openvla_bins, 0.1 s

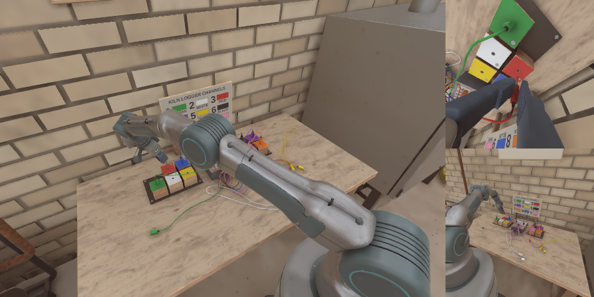R -272 43 939, 23 49 84, -79 -41 45, 10. Base. Camera 760, -3 -77 -64

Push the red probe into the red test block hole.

128 131 131 126 129 127 1 128 128 128
